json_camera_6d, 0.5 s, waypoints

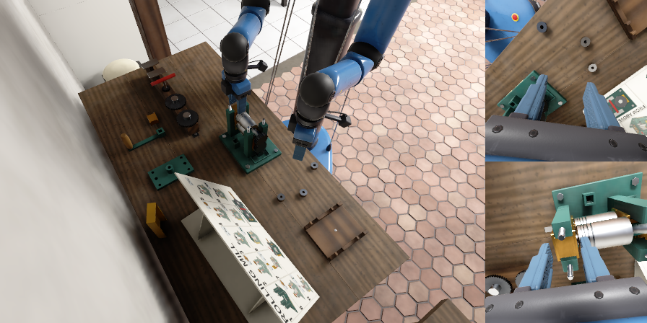R -18 -190 974, 2 52 85, 55 71 -45, 41. L 166 -40 834, 1 53 85, -32 80 -50, 53. Base. Camera 880, -1 -53 -85
{"right": {"position": [-0.018, -0.190, 0.974], "rotation": [0.837, -0.473, 0.275, 0.547, 0.709, -0.445], "gripper": 0.041}, "left": {"position": [0.166, -0.040, 0.834], "rotation": [0.947, 0.266, -0.178, -0.320, 0.804, -0.502], "gripper": 0.053}, "base": [0.000, 0.000, 0.000]}

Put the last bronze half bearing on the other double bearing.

{"right": {"position": [-0.078, -0.221, 0.942], "rotation": [0.679, -0.615, 0.400, 0.734, 0.564, -0.378], "gripper": 0.055}, "left": {"position": [0.166, -0.040, 0.834], "rotation": [0.947, 0.266, -0.178, -0.320, 0.804, -0.502], "gripper": 0.053}, "base": [0.000, 0.000, 0.000]}
